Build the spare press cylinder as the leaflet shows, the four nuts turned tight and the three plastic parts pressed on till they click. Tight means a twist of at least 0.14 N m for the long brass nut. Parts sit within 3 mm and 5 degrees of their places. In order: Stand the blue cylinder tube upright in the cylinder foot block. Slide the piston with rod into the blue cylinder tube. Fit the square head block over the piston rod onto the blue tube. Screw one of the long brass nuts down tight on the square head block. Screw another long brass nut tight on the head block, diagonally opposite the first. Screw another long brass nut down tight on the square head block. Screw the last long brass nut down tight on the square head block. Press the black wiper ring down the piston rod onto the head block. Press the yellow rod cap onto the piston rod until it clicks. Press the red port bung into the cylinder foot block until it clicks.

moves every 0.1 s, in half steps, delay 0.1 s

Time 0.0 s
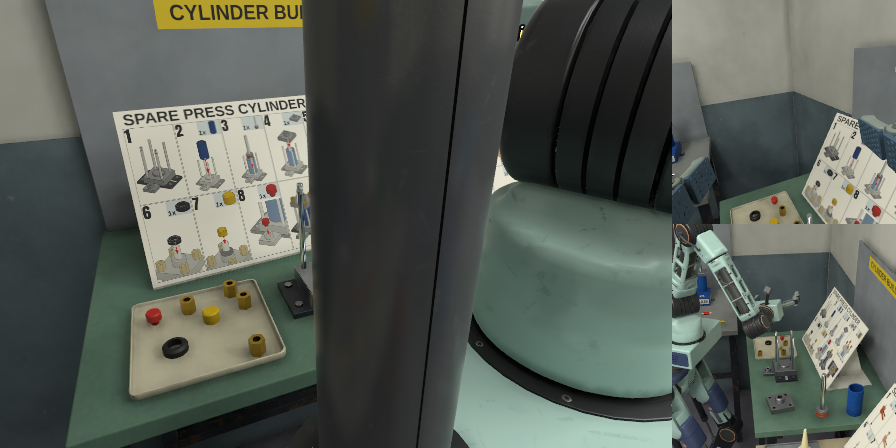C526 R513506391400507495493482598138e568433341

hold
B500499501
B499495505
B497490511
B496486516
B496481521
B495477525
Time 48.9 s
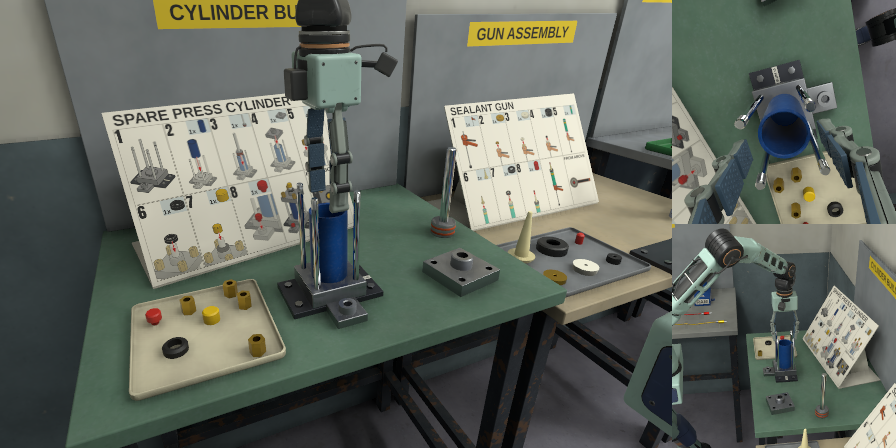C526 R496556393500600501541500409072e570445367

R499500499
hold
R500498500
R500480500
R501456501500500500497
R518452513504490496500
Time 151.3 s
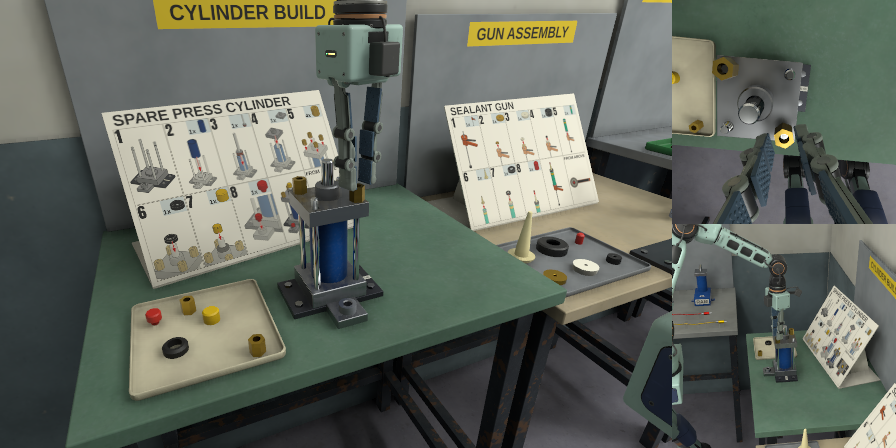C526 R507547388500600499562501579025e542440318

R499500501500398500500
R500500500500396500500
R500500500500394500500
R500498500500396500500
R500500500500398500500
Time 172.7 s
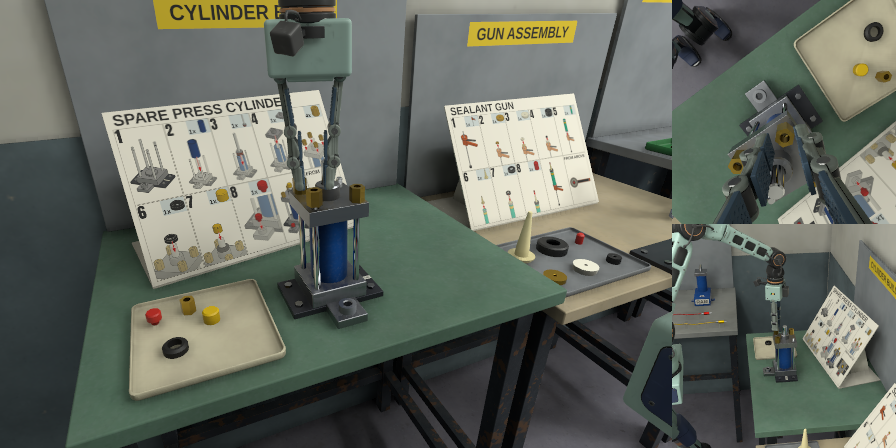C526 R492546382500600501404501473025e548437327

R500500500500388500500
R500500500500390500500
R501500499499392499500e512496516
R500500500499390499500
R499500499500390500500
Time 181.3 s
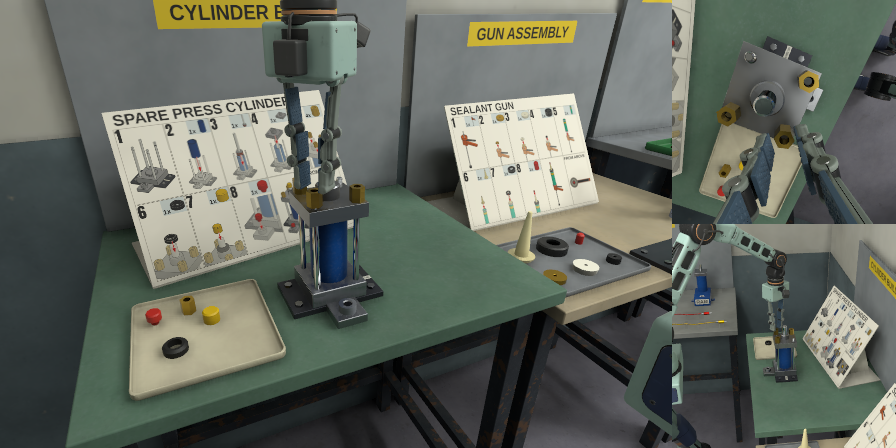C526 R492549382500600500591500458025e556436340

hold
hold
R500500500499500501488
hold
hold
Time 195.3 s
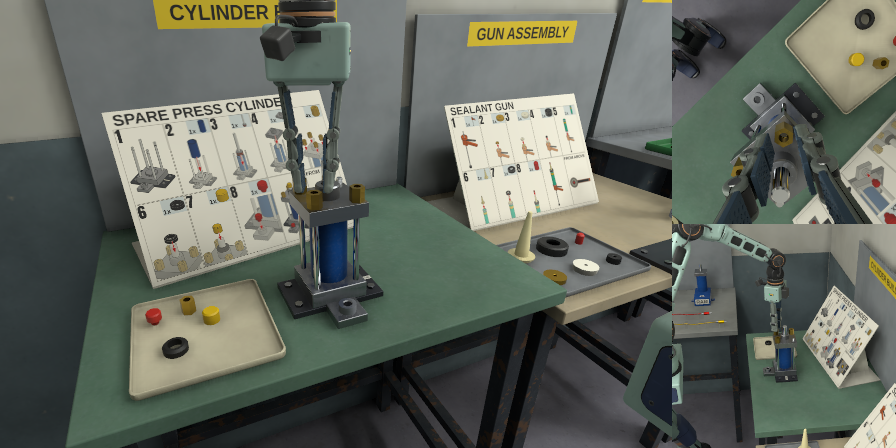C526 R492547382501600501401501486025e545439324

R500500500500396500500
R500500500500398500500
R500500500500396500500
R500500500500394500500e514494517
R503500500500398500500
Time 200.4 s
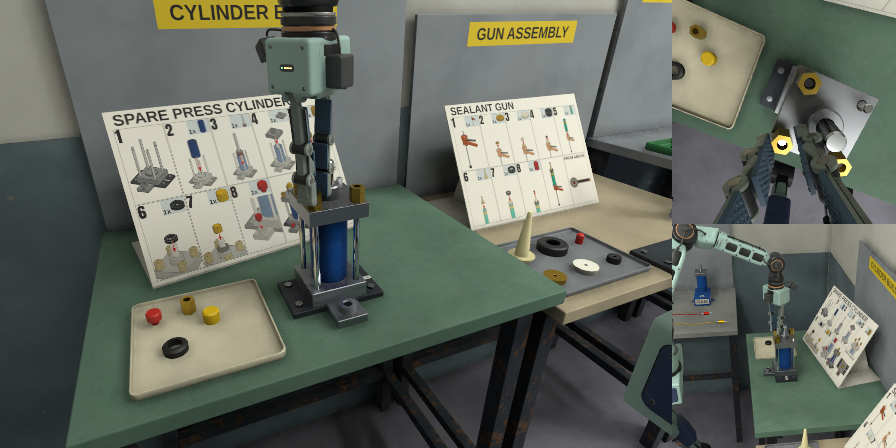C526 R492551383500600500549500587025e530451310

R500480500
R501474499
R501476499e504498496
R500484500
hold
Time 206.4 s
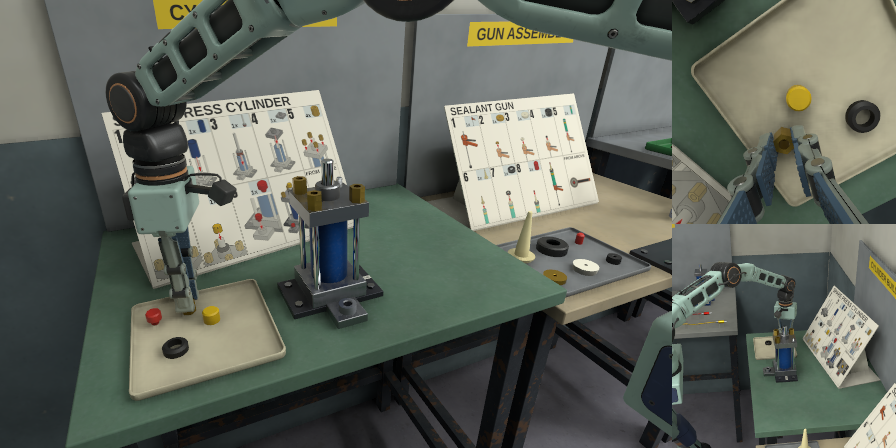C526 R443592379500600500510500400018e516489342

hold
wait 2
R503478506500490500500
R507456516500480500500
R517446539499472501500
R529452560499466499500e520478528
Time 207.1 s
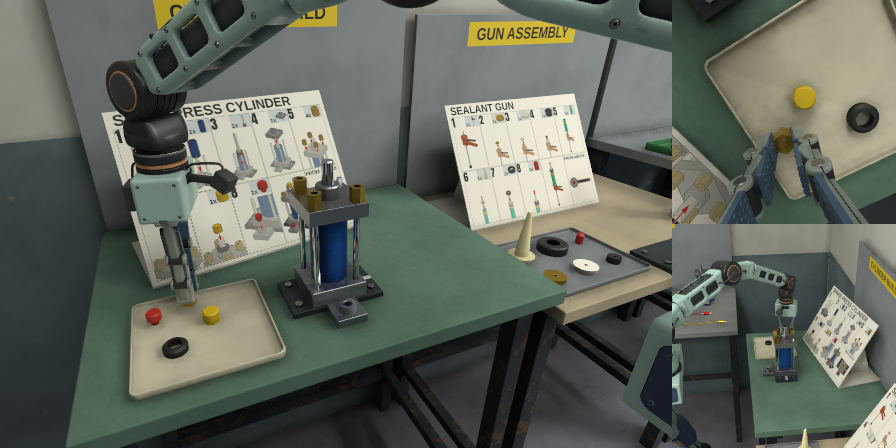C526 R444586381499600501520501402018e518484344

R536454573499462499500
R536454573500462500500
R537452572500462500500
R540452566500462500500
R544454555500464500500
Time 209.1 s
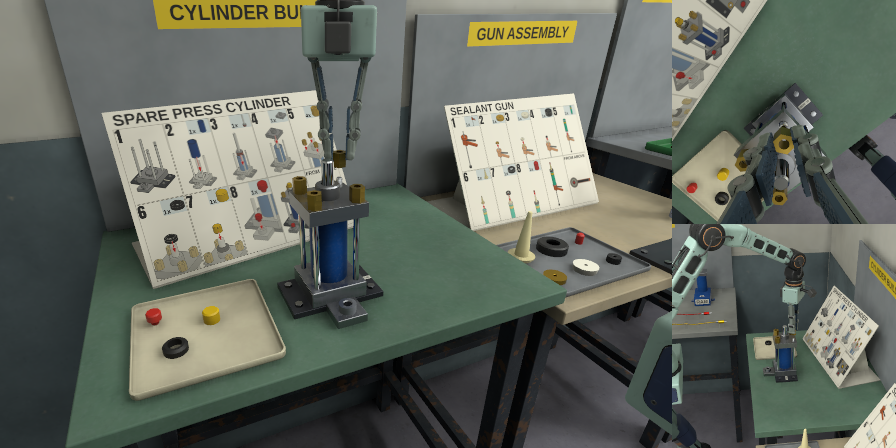C526 R500545403500600499600500497018e559439350

R501498501501500501500
hold
R500500500
hold
R500504500
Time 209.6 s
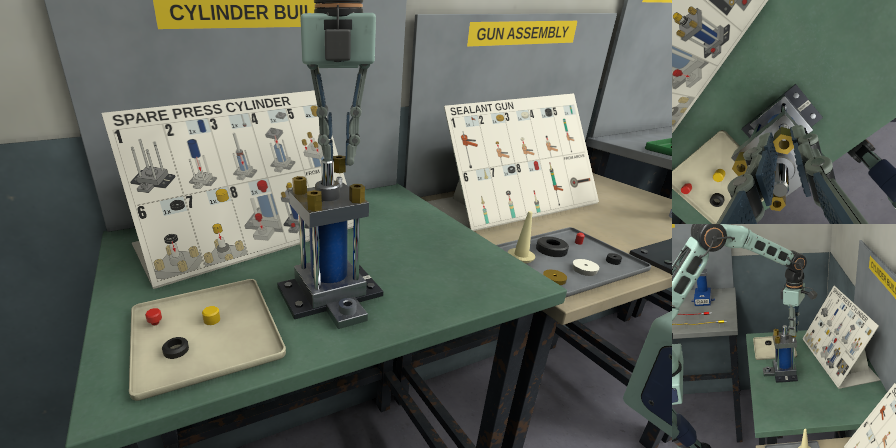C526 R500545403500600500600500497018e559438349

R499510501
R500512503
R501512501
R500510500
R500510500
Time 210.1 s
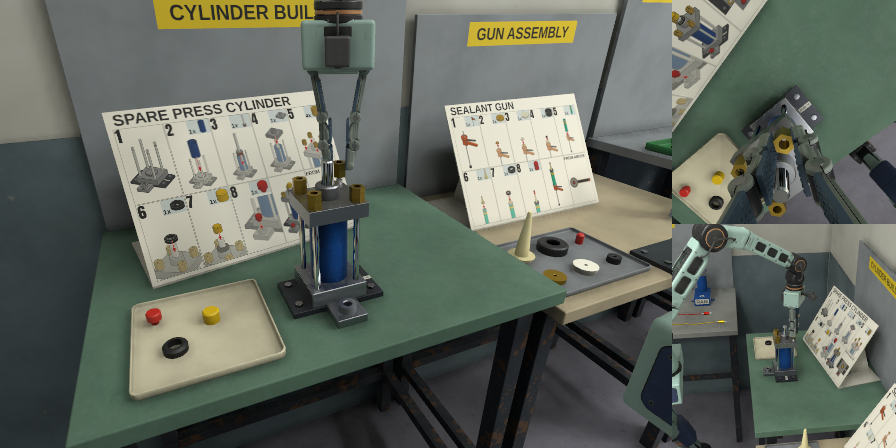C526 R500548403500600500600500497018e559439350

R500510500
R500508500
hold
R500502500
hold
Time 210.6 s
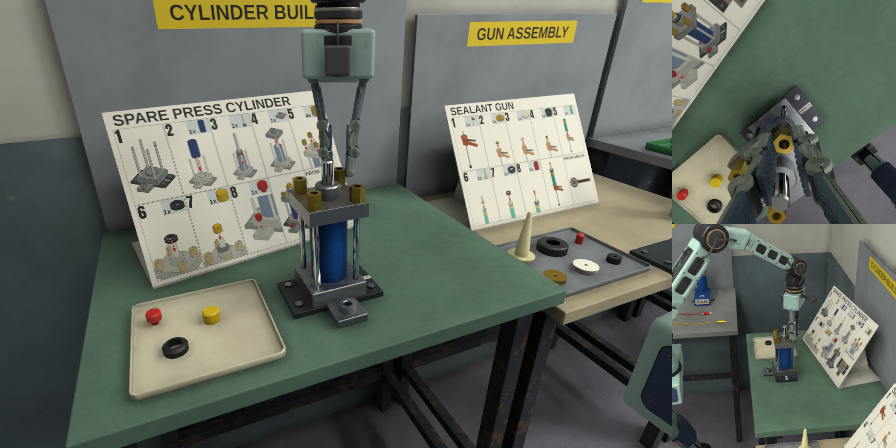C526 R500549403500600500600500497018e558440351

hold
R500500500500546500500
R501500501500592500500
R500500500500606500500
R500500500500606500500
R500500500500608500500e478502477
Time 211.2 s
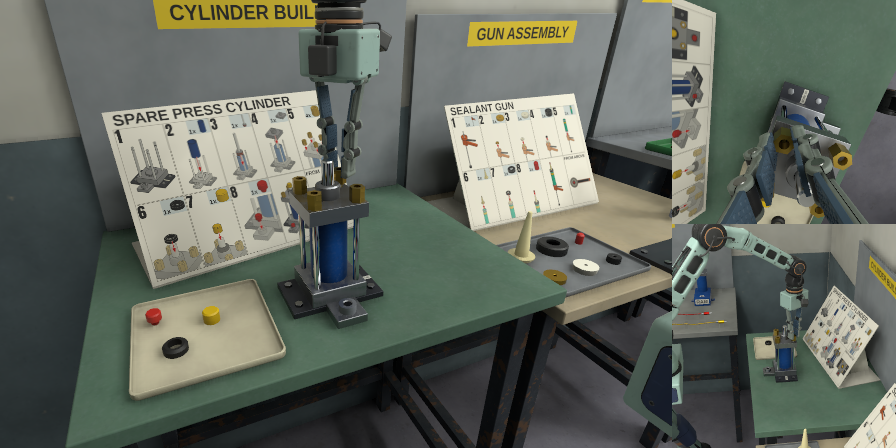C526 R500550403499600500572500430018e555440347

R500500500500608500500
R500500500500608500500
R500500500500608500500
R500500500500608500500
R500500500500610500500
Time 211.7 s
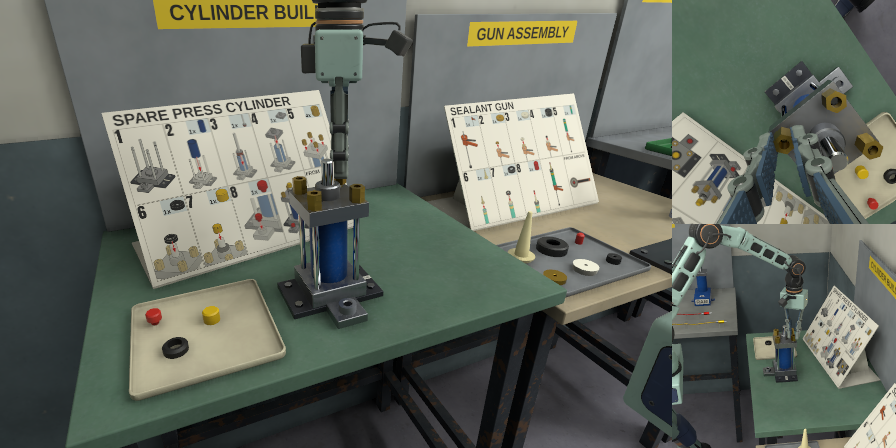C526 R500550403499600500477500403018e550441342

R500500500500608500500e474506475
R500500500500606500500
R500500500501606499500
R500500500501608499500
R500500500500608500500
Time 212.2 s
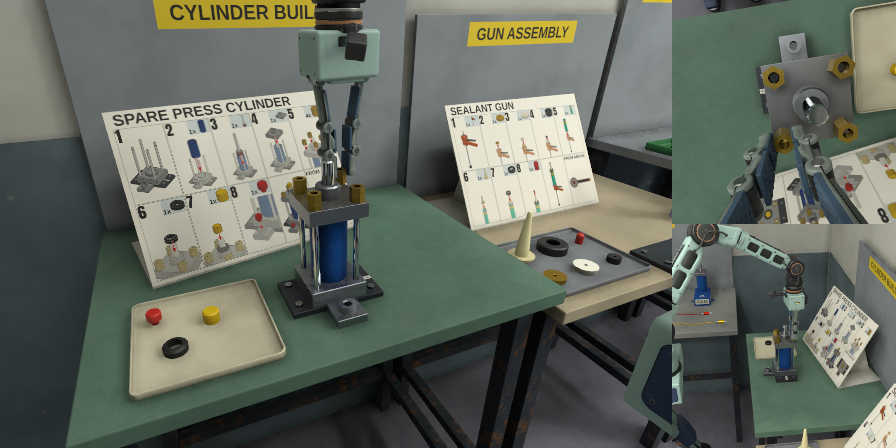C526 R500550403500600501405500469018e544443336

R500500500501608499500
R500500500501608499500e472518477
R500500500500608500500
R500500500500608500500
R500500500501608499500
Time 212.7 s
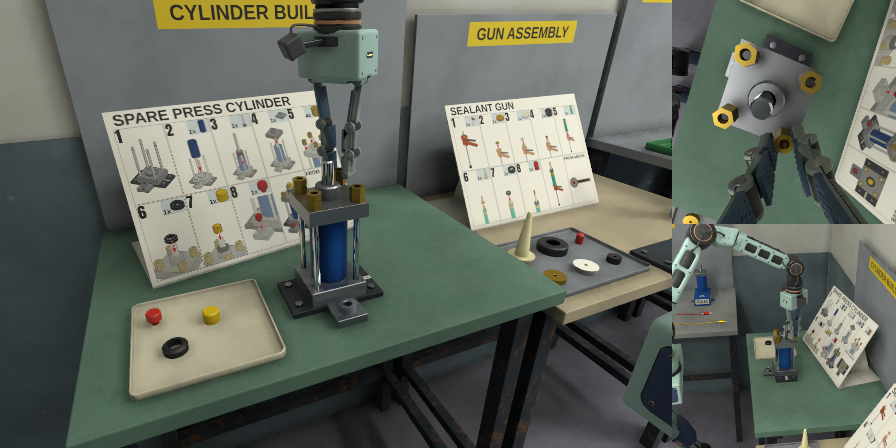C526 R500550403500600500424500565018e537447331

R500500500501608499500e471522478
R500500500500608500500
R500500500501610499500
R500500500501608499500
R500500500500610500500e472528482
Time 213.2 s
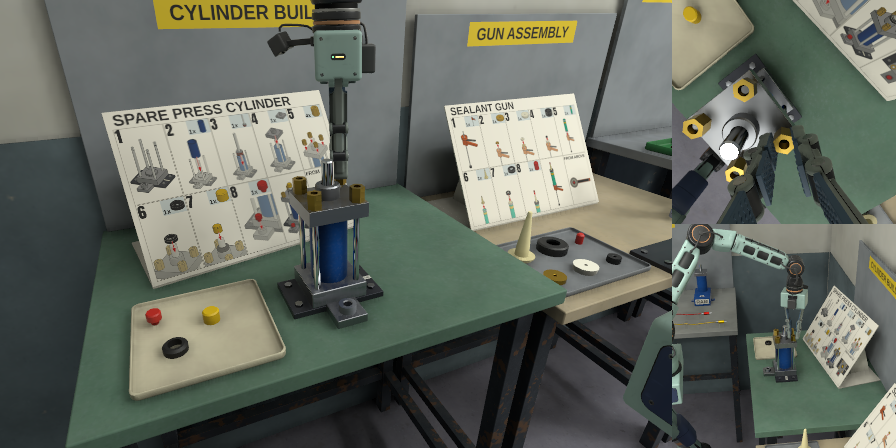C526 R500550403501600500517500599018e530453326

R500500500503608500500
R500500500501608499500
R500500500500600500500
R500500500500562500500
hold
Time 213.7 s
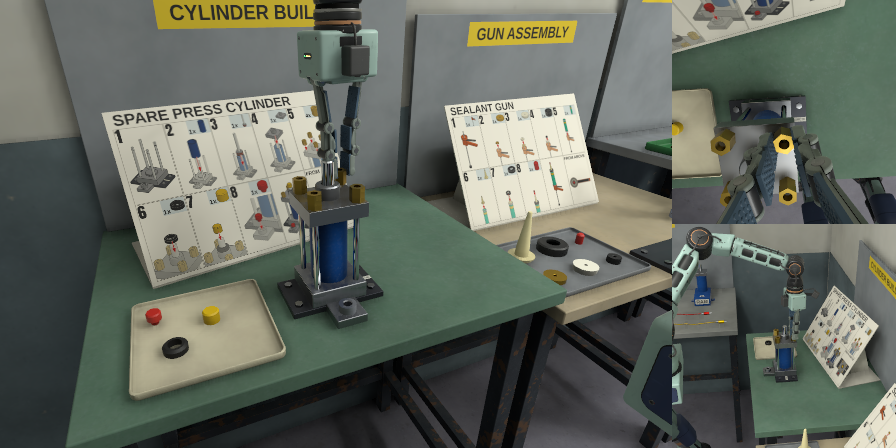C526 R500550404500600499587500549018e525459323

hold
R500500500500500500500
R500500500500502500510
R500500500500502500507
hold
hold
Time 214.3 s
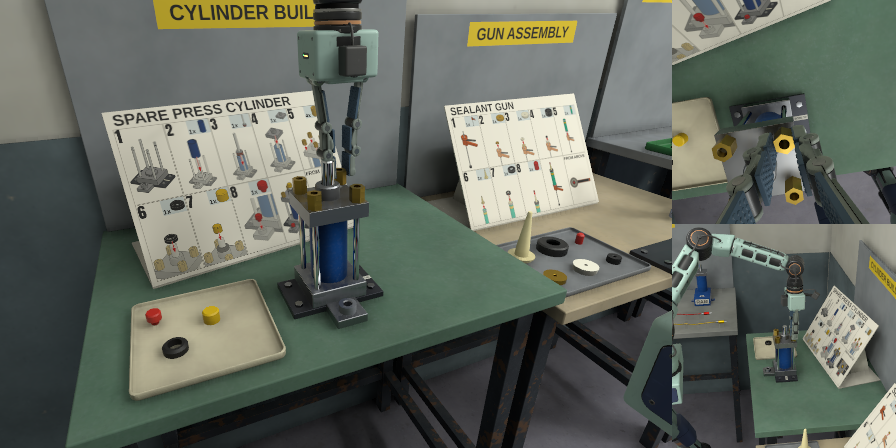C526 R500550404500600499588500547026e525459323

R500498500500496500500
R500488500500486500500
R501476499500472500500
R501480499500438500500e514482503
R500494500500408500500e517480509
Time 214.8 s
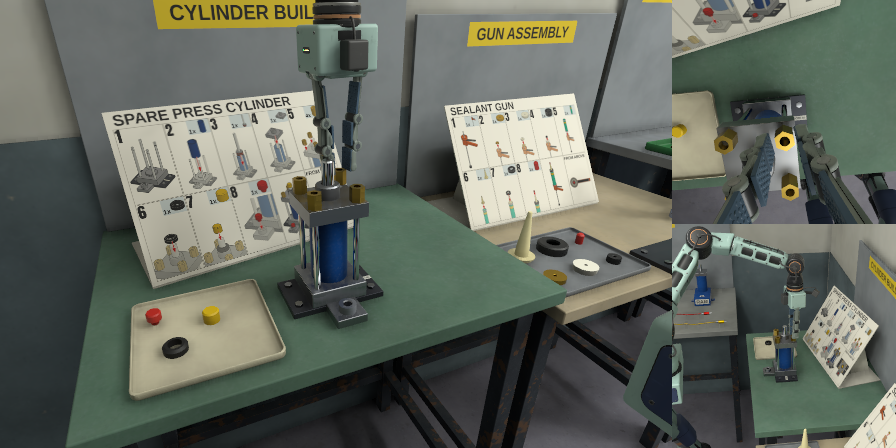C526 R500546403500600500579500562025e527456323

R500502500500394500500
R500500500500390500500
R500498500500390500500
R500498500500388500500e524480516
R501500501500390500500
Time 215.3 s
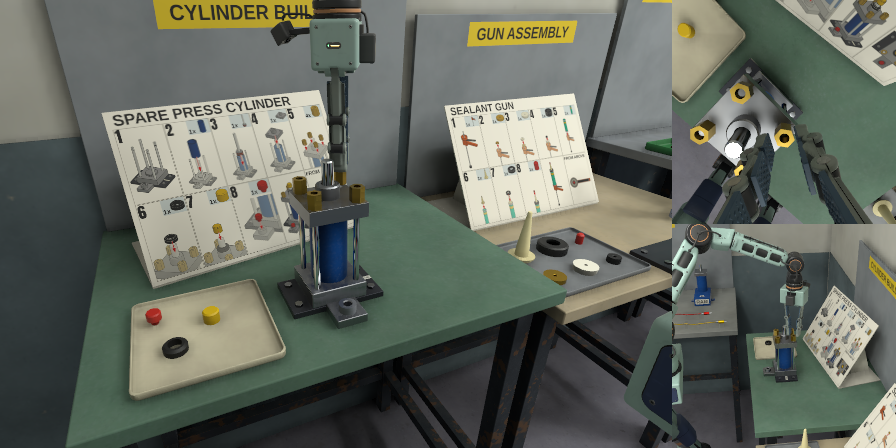C526 R500546403501600500489500599025e533449327

R500500500500390500500
R500500500500392500500
R500500500500392500500
R500500500500392500500
R500500500500390500500e521486516
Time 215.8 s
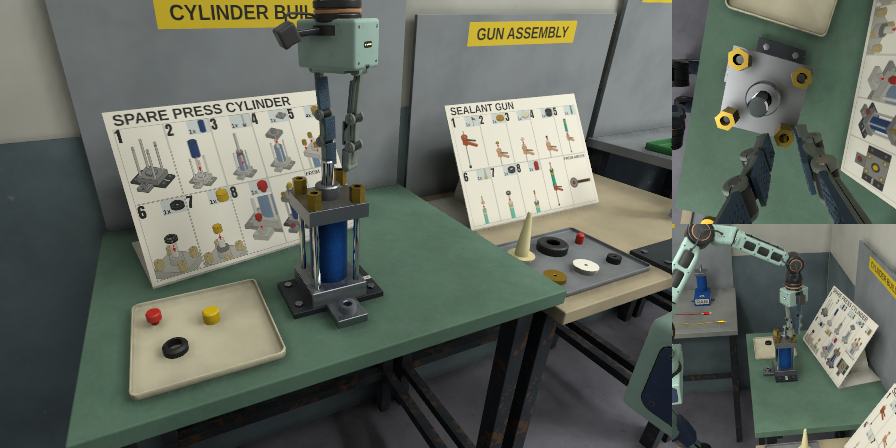C526 R500546403500600501409500540025e541444332

R500500500499390499500
R500500500499388499500
R500500500500392500500
R500500500500390500500
R500498500500388500500
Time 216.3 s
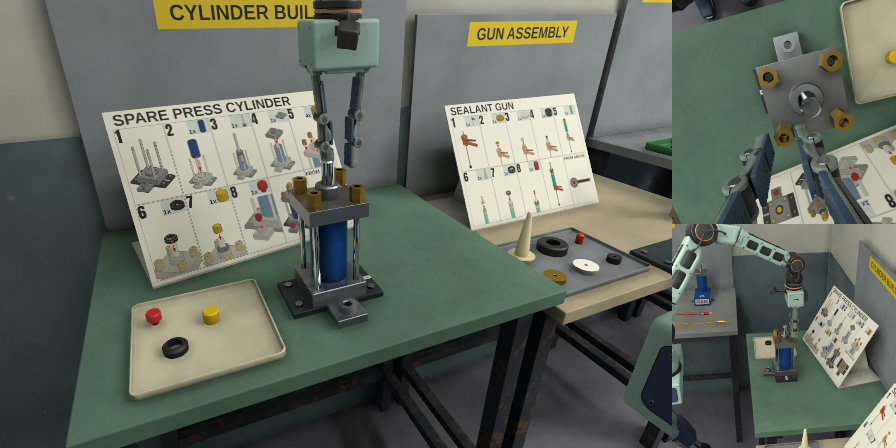C526 R500546403500600501419500442025e547441338

R500500500500388500500e518494516
R500500500500390500500
R499500499500390500500
R500500500500390500500
R500500500499390499500
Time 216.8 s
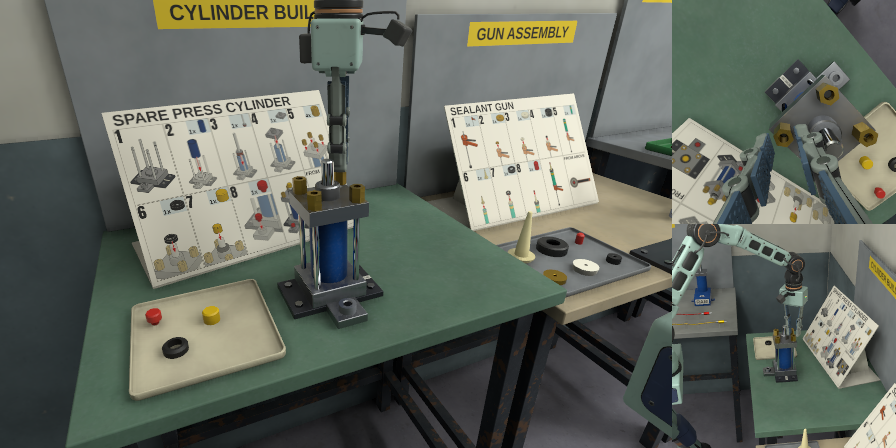C526 R500546403499600501511501401025e553439343

R500500500499390499500
R500502500500396500500e512498516
R500512500500426500500
R499524499500456500500
R500520500500482500500
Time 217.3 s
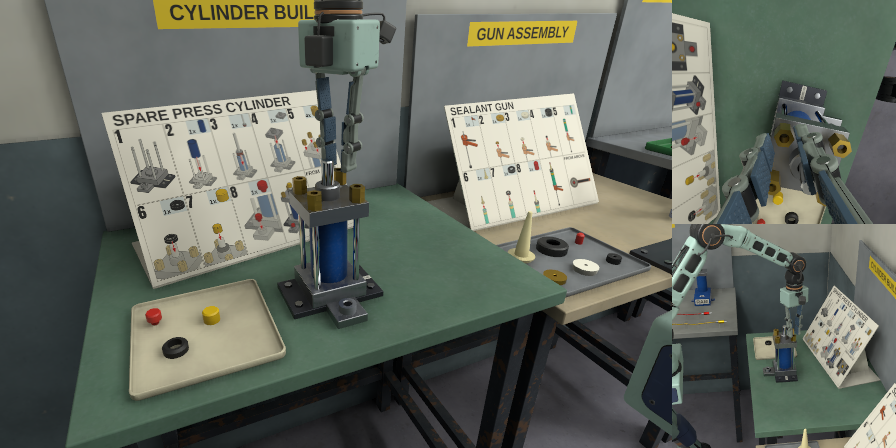C526 R500548403500600500583500444025e555440347

hold
R501500499500500500500
R500500500500500500488
hold
hold
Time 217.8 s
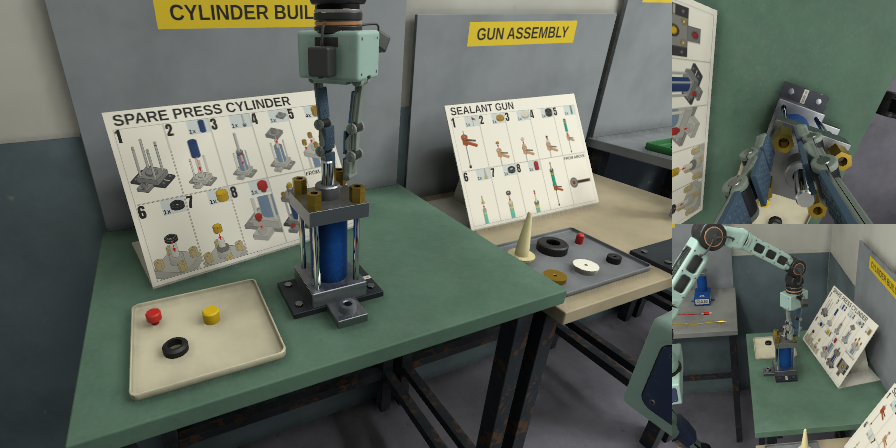C526 R500550403500600500585500448022e555440348

hold
hold
R500500500500500500493
R500500500500508500500
R500500500500544500500
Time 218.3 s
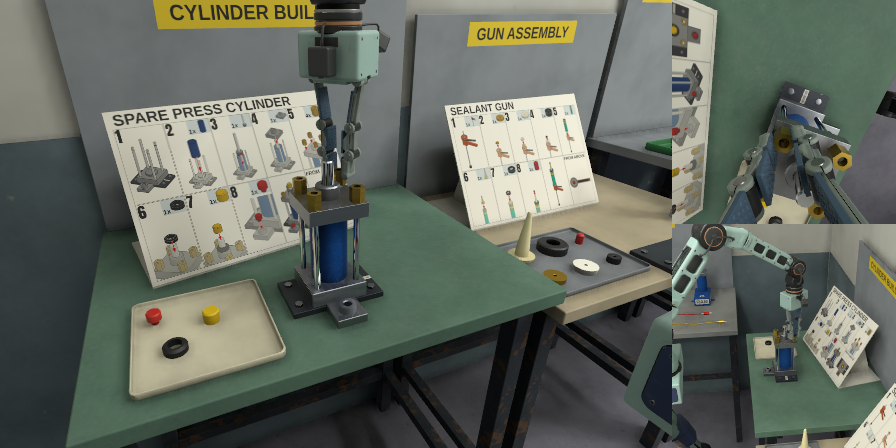C526 R500550403500600500585500447018e555440348

R500500500500584500500
R500500500500602500500
R500500500500606500500
R500500500500606500500e478504477
R500500500500606500500
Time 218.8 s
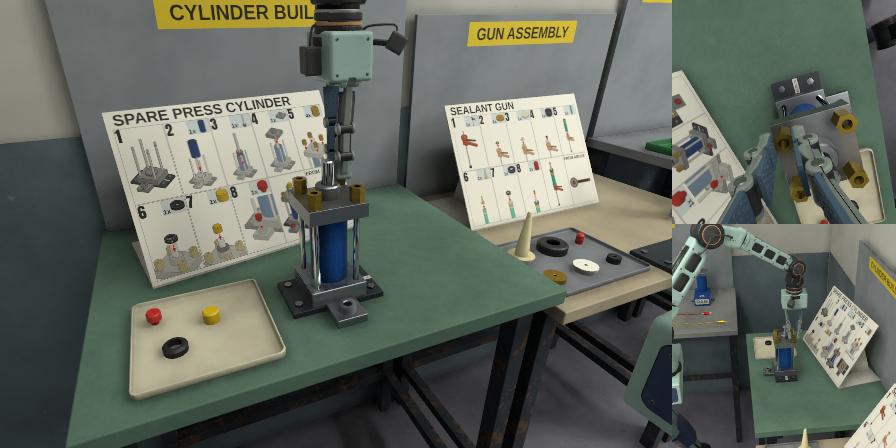C526 R500550403500600500519500402018e551440343

R500500500500608500500
R500500500500606500500
R501500499500604500500
R501500499500606500500e477508475
R501500499500606500500
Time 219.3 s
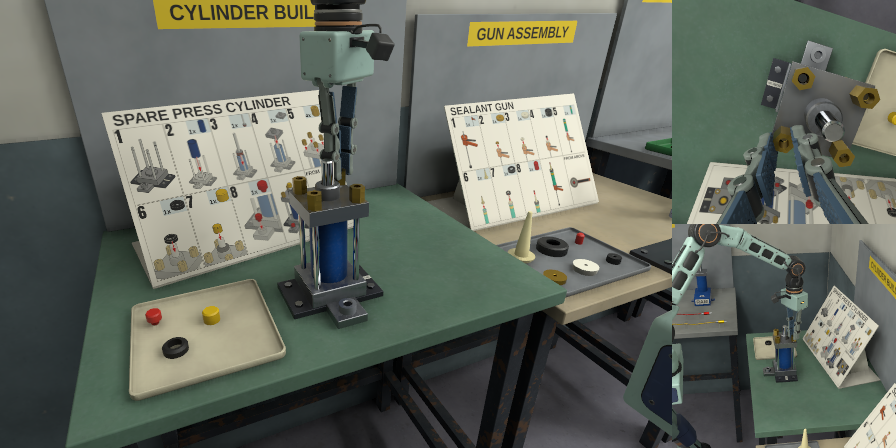C526 R500550403500600500427500432018e545442338

R501500499501606499500
R501500499500606500500
R501500499500604500500
R500500497500604500500e472518477
R499500499500606500500
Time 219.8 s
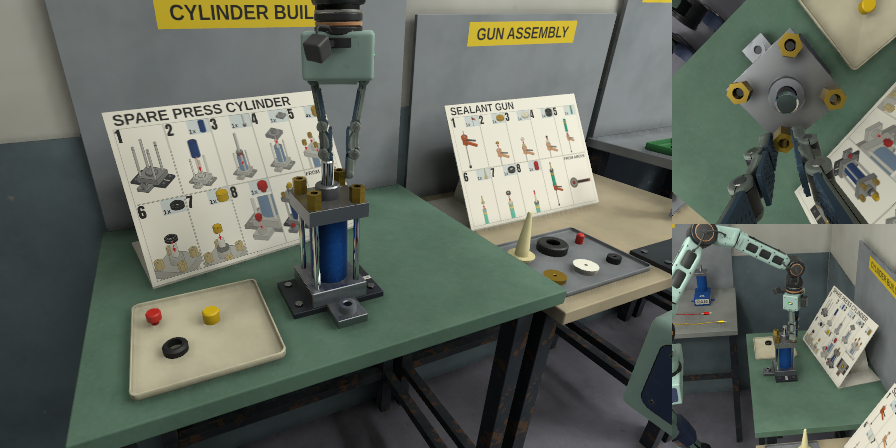C526 R500550403500600500403500525018e539446332

R499500499501606499500
R499500499500606500500
R499500499500606500500
R499500499500606500500
R499500499500606500500e471526481
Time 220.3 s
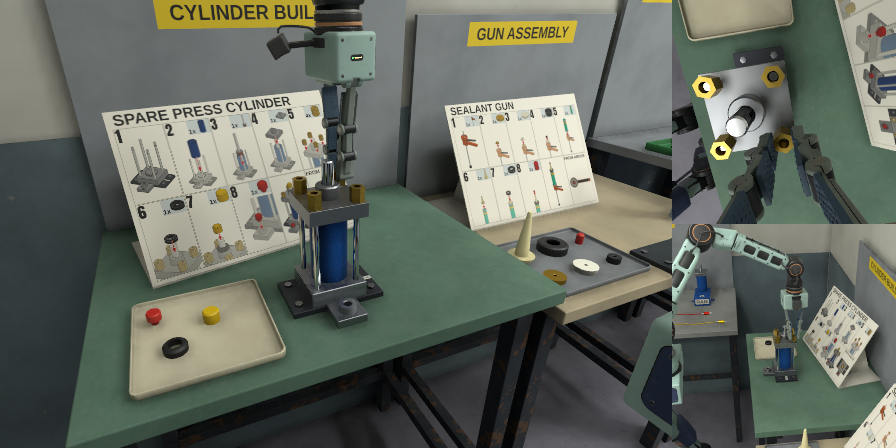C526 R501550403500600500470500595018e532451327

R499500499500606500500
R497500500500606500500
R497500500500606500500
R497500500500604500500
R499500501500598500500e478528485
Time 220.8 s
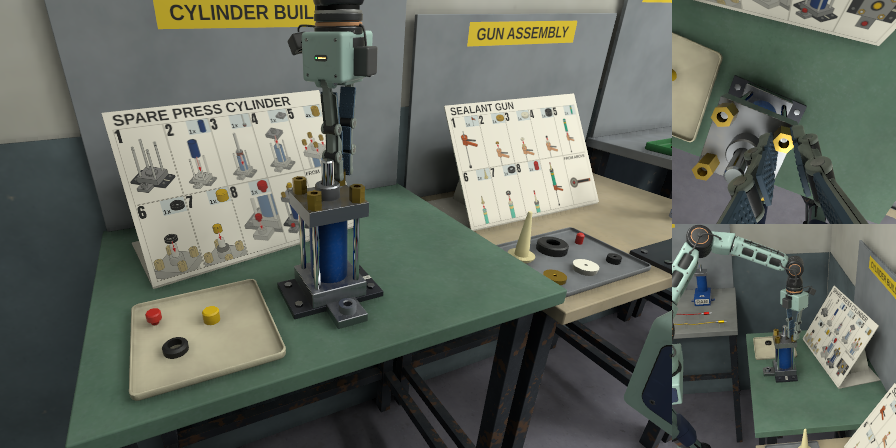C526 R501550403500600500565500576018e526457323

R499500501500562500500
hold
hold
hold
R499500501500500500510
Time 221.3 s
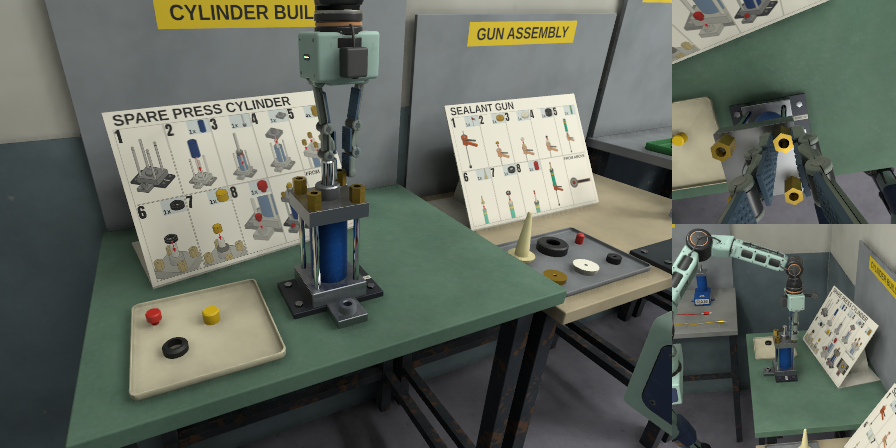C526 R500550403500600499588500547018e524460322

R499500501500500500507
hold
hold
R501492501500492500500
R500480500500482500500
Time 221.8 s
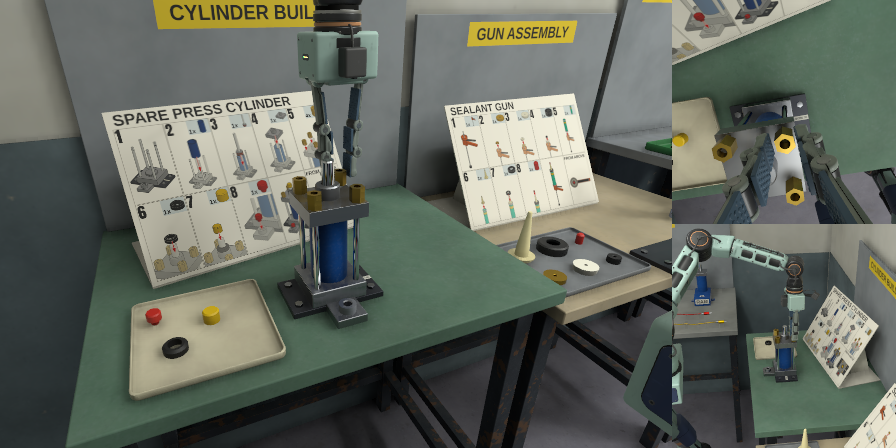C526 R500550403500600499588500548025e524460322

R501478499500456500500
R501488499500420500500
R501498501500396500500
R501500501500392500500e521478513
R500500500500388500500
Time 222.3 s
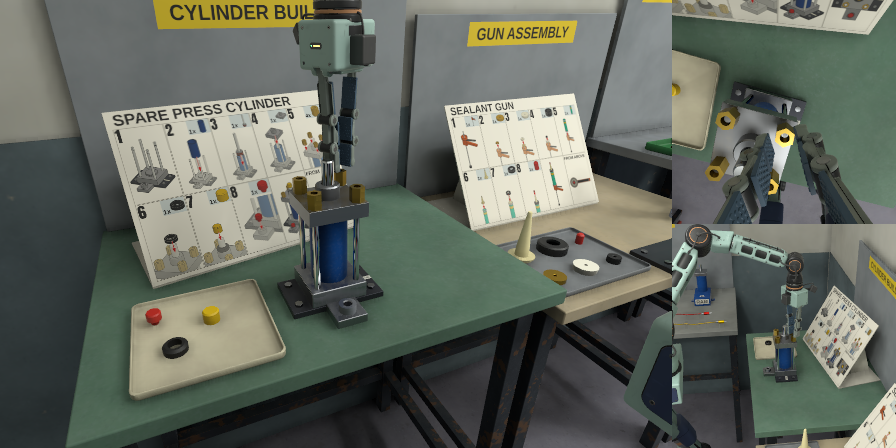C526 R500547403500600500540500592025e529453325

R500500500500390500500
R500500500500390500500
R500500500500392500500
R500500500500392500500
R500498500500390500500e522484515
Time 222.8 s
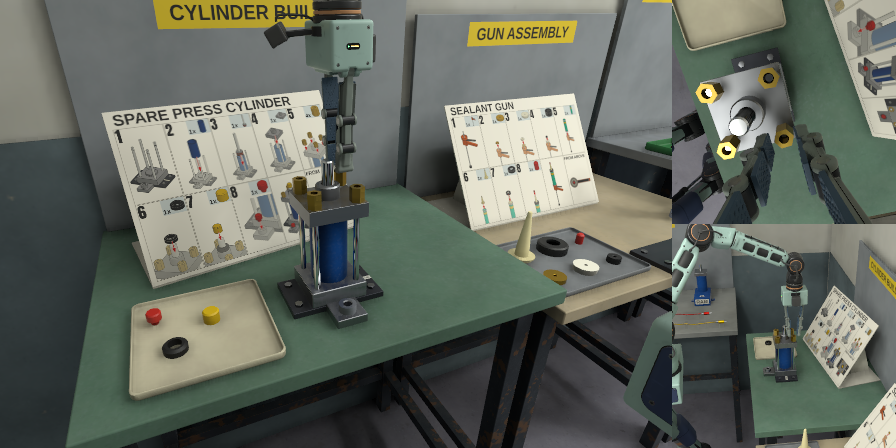C526 R500547403500600500441500581025e537447330

R500500500500390500500
R500500500500390500500
R500500500500388500500
R500500500500390500500
R500500500500390500500
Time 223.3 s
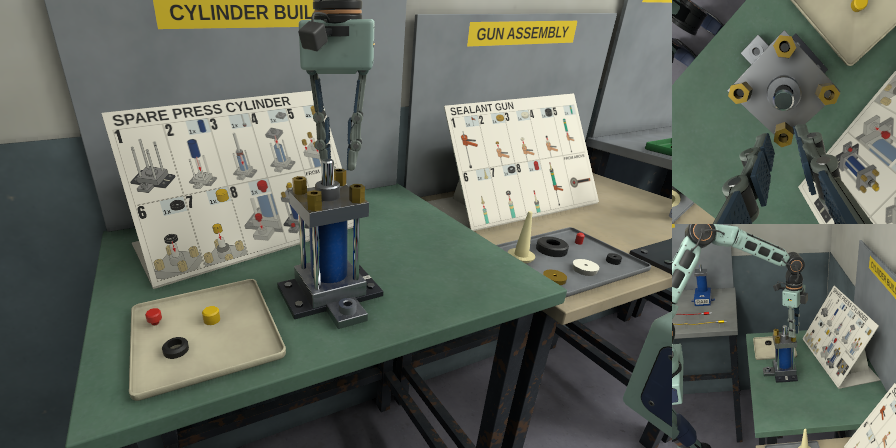C526 R500547403500600501401500489025e544443335

R500500500500392500500e518490516
R500498500500388500500
R499500499500390500500
R500500500500390500500
R500500500500392500500
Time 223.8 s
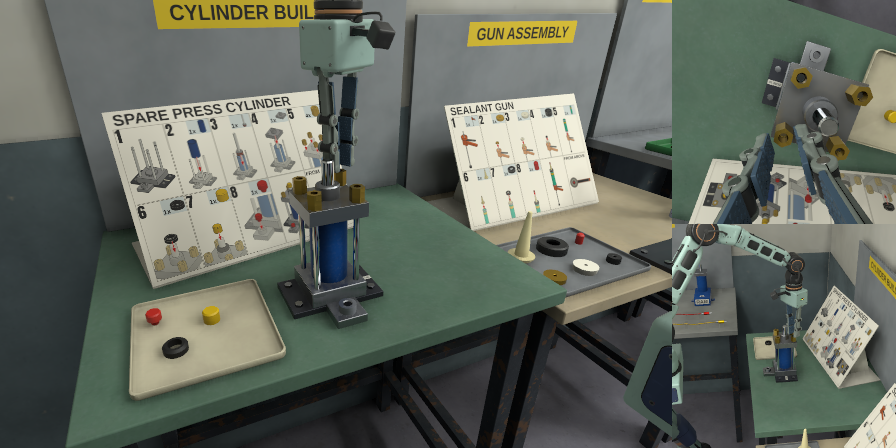C526 R500547403499600501460500408025e550440340

R500500500500390500500
R500500500500390500500e515498516
R500500500500392500500
R500500500500390500500
R501506501500410500500
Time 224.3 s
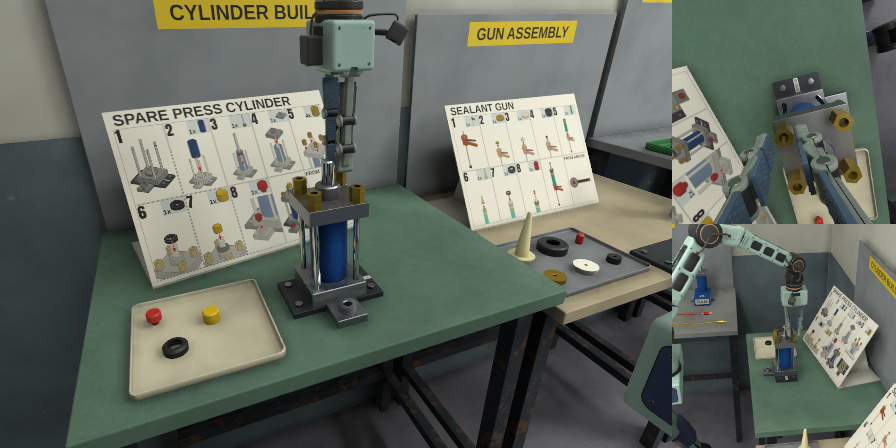C526 R500547403499600500559500419025e555439345

R500520500500442500500
R499522499500470500500
R500512500
hold
hold
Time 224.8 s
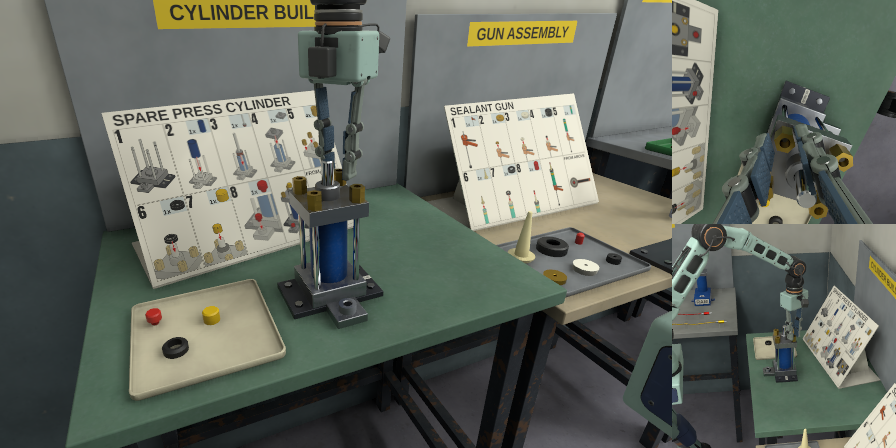C526 R500550403499600500586500448025e555440348

R500500500500500500488
hold
hold
hold
hold
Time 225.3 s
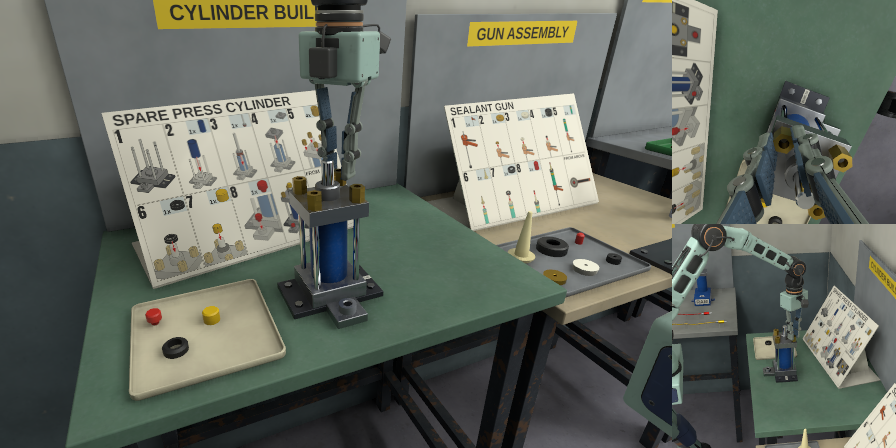C526 R500550403499600500586501448018e555440348

R500500500500500500493
R500500500500508500500
R500500500500546500500
R500500500500586500500
R500500500500602500500e477504478
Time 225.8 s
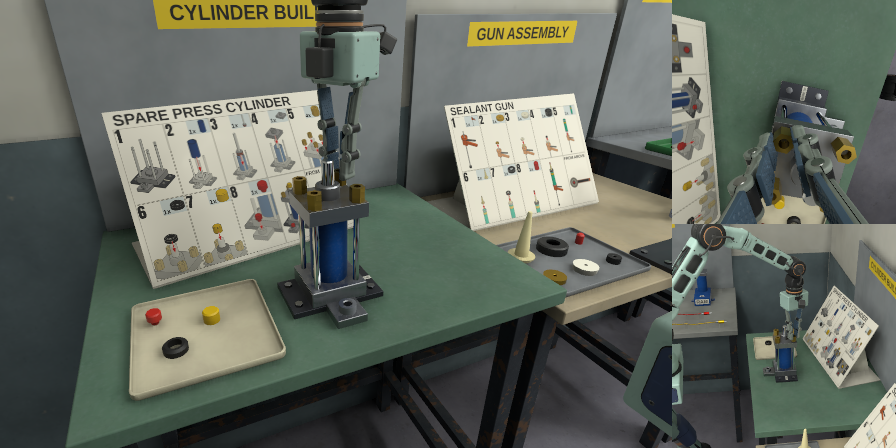C526 R500550403499600500564501423018e554440346

R500500500500606500500
R500500500500606500500
R500500500500606500500
R500500500500604500500
R500500500500604500500
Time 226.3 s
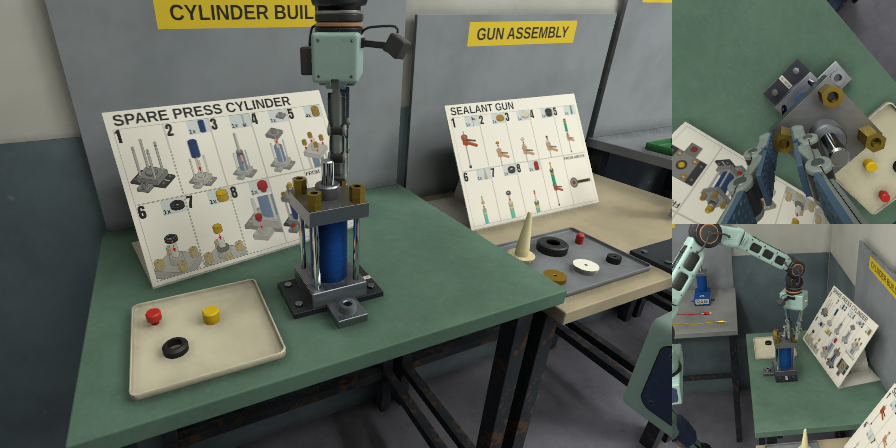C526 R500550403499600501469500405018e548441341

R500500500500606500500e474510478
R500500500500608500500
R500500500500604500500
R500500500500606500500
R500500500500608500500
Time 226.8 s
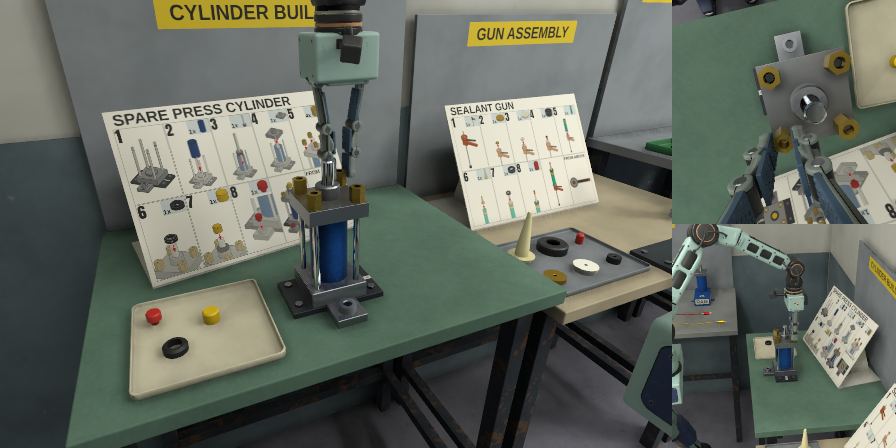C526 R500550403500600501403500476018e542444335

R500500500500604500500e472516477
R500500500500604500500
R500500500500606500500
R500500500500606500500
R500500500500606500500
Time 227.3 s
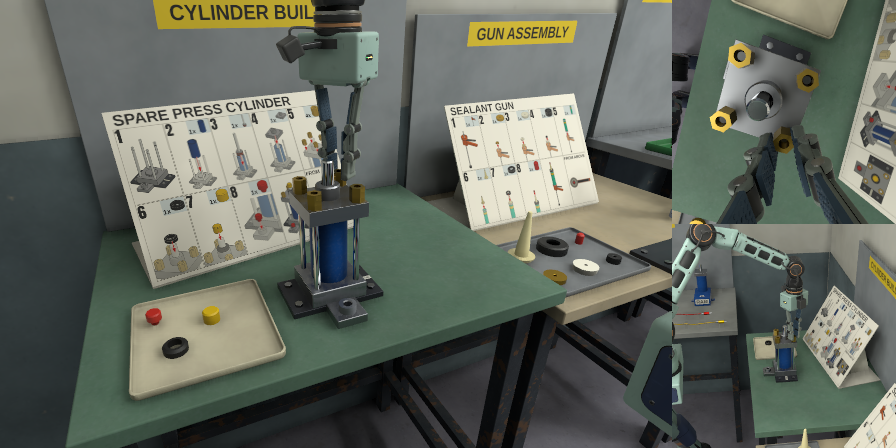C526 R500550403500600500427500569018e535448330

R500500500500606500500e472524479
R500500500501606499500
R500500500501606499500
R500500500500606500500
R500500500500604500500
